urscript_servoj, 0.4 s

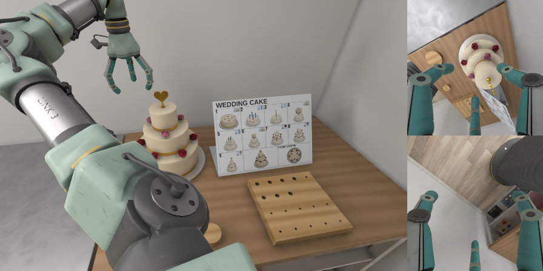R joints -18 130 29 110 -83 99 94, 384 -350 358, 0 0 -100, 0 100 0, 142, tips 0 -82 147, 71 41 147, -71 41 147. L joints 60 130 -50 78 -126 136 -9, 42 715 371, 3 2 -100, 9 100 3, 89, tips 0 53 147, 45 -26 147, -45 -26 146. Torso joints 362. Base. Head 70 37. Camera 52 83 611, 27 75 -60, 94 -34 0
servoj([-0.3054, 2.2653, 0.5039, 1.9225, -1.4481, 1.7348, 1.6324]) # right
rq_move(0) # right
set_thumb([0.000, -0.082, 0.147]) # right
set_index([0.071, 0.041, 0.147]) # right
set_middle([-0.071, 0.041, 0.147]) # right
servoj([1.0556, 2.2674, -0.8734, 1.3674, -2.1928, 2.3784, -0.1572]) # left
rq_move(96) # left
set_thumb([0.000, 0.053, 0.147]) # left
set_index([0.045, -0.026, 0.147]) # left
set_middle([-0.045, -0.026, 0.146]) # left
set_torso([0.362])
set_base([0.000, 0.000, 0.0000])
set_head([1.2227, 0.6454])

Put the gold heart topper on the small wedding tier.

servoj([-0.3104, 2.2681, 0.5051, 1.9185, -1.4471, 1.7332, 1.6316]) # right
servoj([1.0880, 2.3824, -0.9585, 1.3281, -2.1681, 2.3680, -0.2428]) # left
rq_move(92) # left
set_thumb([0.000, 0.054, 0.146]) # left
set_index([0.046, -0.027, 0.147]) # left
set_middle([-0.046, -0.026, 0.146]) # left
set_base([0.000, 0.000, -0.0001])
set_head([1.2208, 0.6457])
